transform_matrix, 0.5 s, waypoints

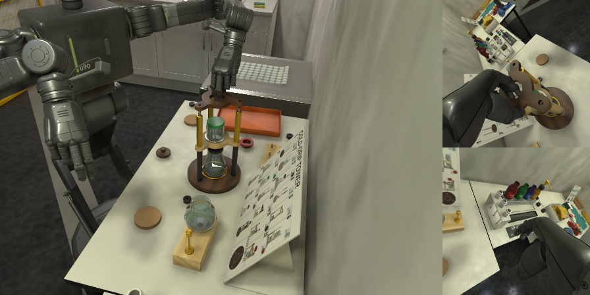R 480 -267 342, 0 0 -100, 94 -34 0, 69, tips 16 5 124, 21 90 125, 4 89 125, -10 40 66, -21 39 60. L 441 210 330, 1 4 -100, -36 93 3, 21, tips 13 -30 126, 23 -65 124, 4 -66 123, -10 -40 66, -21 -39 60. Base. Camera 1048 -465 803, -52 60 -61, 73 68 4
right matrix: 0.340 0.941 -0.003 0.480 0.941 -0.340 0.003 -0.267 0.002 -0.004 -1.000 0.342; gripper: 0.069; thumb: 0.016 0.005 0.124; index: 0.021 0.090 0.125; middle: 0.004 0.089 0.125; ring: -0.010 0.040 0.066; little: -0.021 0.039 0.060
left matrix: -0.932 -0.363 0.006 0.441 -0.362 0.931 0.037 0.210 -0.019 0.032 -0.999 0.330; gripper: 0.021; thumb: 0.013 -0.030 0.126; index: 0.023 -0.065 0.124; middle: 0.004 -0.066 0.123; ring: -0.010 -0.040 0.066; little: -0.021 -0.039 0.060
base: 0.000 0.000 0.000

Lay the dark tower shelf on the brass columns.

right matrix: 0.340 0.941 -0.003 0.480 0.941 -0.340 0.003 -0.267 0.002 -0.003 -1.000 0.342; thumb: 0.015 0.005 0.124; middle: 0.004 0.089 0.126
left matrix: -0.932 -0.363 0.007 0.441 -0.362 0.931 0.037 0.210 -0.020 0.032 -0.999 0.318; gripper: 0.006; thumb: 0.014 -0.042 0.123; index: 0.022 -0.061 0.124; middle: 0.004 -0.061 0.121; little: -0.022 -0.039 0.060
